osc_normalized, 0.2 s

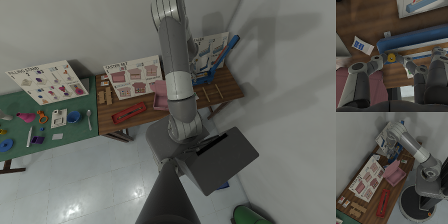R 464 -321 102, 0 1 -100, -51 -86 -1, 20, tips 0 -24 175, 30 107 171, 0 19 177, -30 94 176. Camera -11 127 913, 31 -18 -93, -51 -86 0

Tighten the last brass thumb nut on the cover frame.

[0.000, 0.001, 0.000, -0.015, 0.001, -0.681, 0.94, 0.000, 0.000, 0.000, 0.000, 0.000, 0.000, 0.000, 0.000, 0.000, 0.000, 0.000, 0.000]
